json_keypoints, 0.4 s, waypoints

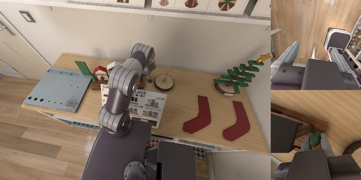R 3 -658 82, 28 -24 -93, -75 -66 -6, 30. L 299 453 209, 0 0 -100, 0 -100 0, 94. Base. Head -80 59. Camera -48 -68 833, 9 -51 -86, -98 -17 0
{"right": {"points": [-31.1, -628.6, 193.0, 21.5, -641.1, 83.1, -15.7, -674.0, 80.3]}, "left": {"points": [299.5, 453.2, 328.9, 299.4, 396.1, 208.9, 299.4, 510.1, 208.8]}, "base": [0.0, 0.0, 0.000], "head": [-1.396, 1.029]}

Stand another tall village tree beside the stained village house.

{"right": {"points": [-31.1, -628.4, 187.8, 20.0, -642.4, 77.7, -14.3, -672.7, 75.1]}, "left": {"points": [299.8, 453.7, 328.6, 299.5, 396.6, 208.7, 299.5, 510.6, 208.6]}, "base": [-0.1, 0.0, 0.000]}
